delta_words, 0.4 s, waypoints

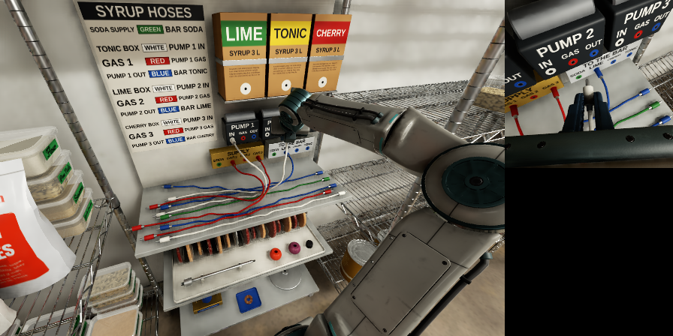R 117 320 667, 4 70 71, 100 -1 -5, 13. Base. Head -23 34. Camera 531, 0 56 83, 100 0 0

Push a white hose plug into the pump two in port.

R left 37 down 18 near 8 ccw 22 close 13 B500500500 E500500
